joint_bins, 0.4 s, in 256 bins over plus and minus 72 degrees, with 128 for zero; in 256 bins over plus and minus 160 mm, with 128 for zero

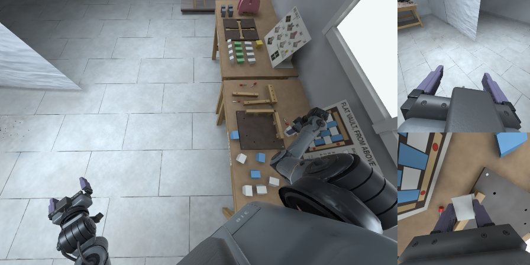R joints 1 18 84 71 -16 -89 -71, 107 -734 102, 0 0 -100, -4 100 0, 45. L joints -21 25 5 130 10 -50 12, 484 392 356, 86 25 -44, 20 -96 -17, 94. Torso joints 578. Base. Head -36 69. Camera 205 -33 926, 29 -21 -93, -59 -81 0

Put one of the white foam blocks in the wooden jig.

139 133 104 118 153 131 163 95 128 128 128 128 128 128 128 255 128 128 128 128 128 128
